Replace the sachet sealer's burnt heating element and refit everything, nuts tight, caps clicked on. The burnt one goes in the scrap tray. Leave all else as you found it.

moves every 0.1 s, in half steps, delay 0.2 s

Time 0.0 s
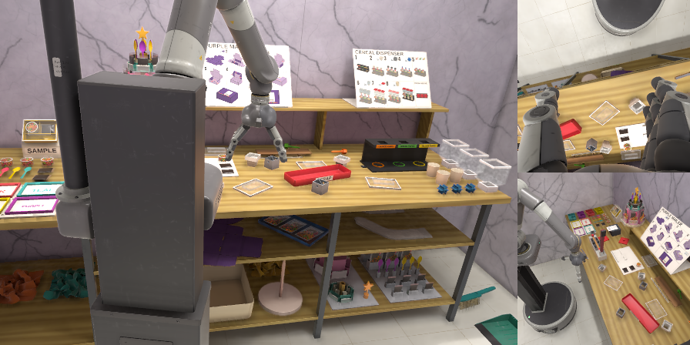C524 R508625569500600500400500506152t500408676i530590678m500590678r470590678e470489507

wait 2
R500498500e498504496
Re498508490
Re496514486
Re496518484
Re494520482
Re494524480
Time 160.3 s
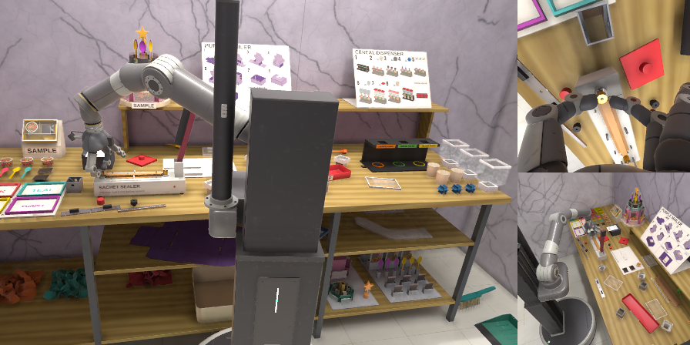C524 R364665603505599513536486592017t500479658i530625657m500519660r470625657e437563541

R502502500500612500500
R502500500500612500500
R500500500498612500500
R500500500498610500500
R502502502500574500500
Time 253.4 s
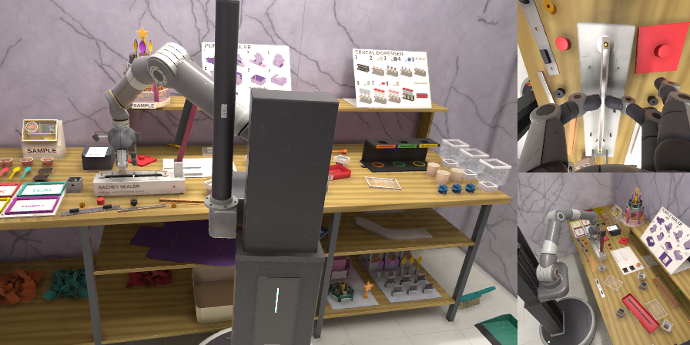C524 R384665607501600500479500598004t500484658i530594676m500511660r470594676e443552541

R502514500
R502508500
hold
R500500500
hold
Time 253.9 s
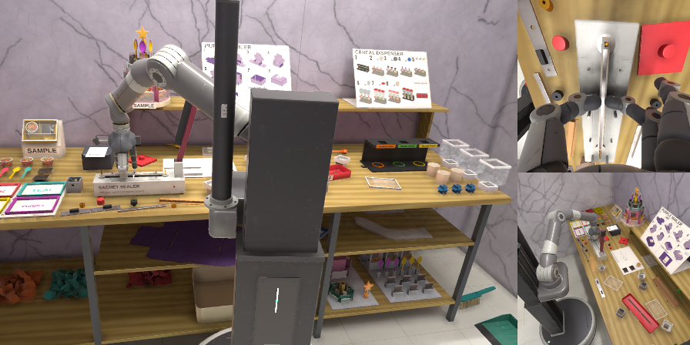C524 R384668607501600500479500598004t500484658i530594676m500511660r470594676e442553542

Rt500503498m500496498
Rt500501499m500498499
Rt500499500m500501500
Rt500498500m500502500
Rt500496500m500504500
R502500500t500492500i500514493m500510500r500513493
Rt500494500i500520489r500520489
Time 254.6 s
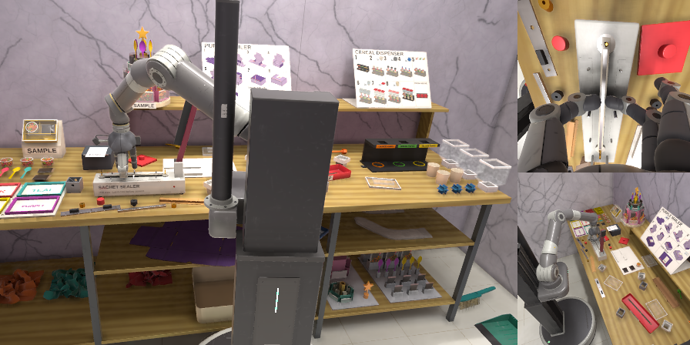C524 R384668607501600500479500598007t500482658i530594676m500513660r470594676e442553542

Ri500520488r500520488
Ri500516489r500517488
Ri500511491r500511491
R500498500i500507494r500507494
R500488500i500503497r500504497
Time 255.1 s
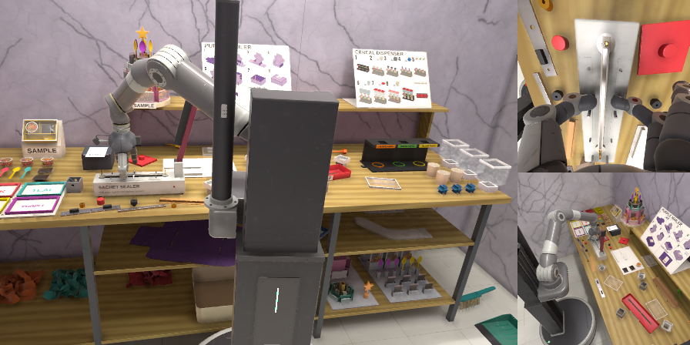C524 R384668607501600500479500598022t500477658i530622660m500522660r470621660e442553542

R500474500500498500500i500503497e503490490
R504460498500494500500i500505496
R510452497500486500500
R531466493500462500500i500504496
R549486489500438500500i500501499
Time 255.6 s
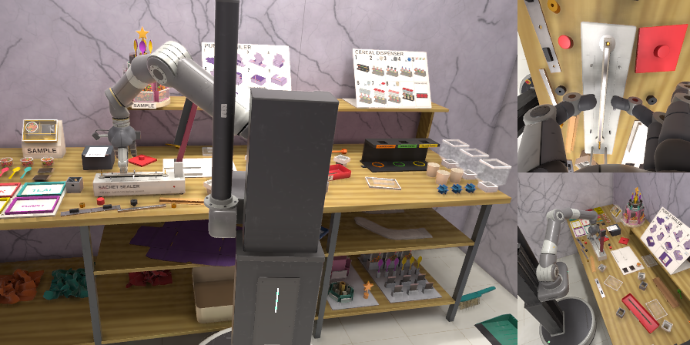C524 R385660606500600500473500596022t500476658i530624658m500522660r470625657e444549540

R558494488498428500500
R560496488498426500500
R560496488500424500500
R560496486500424498500e544460507
R562496487500424498500e544464507
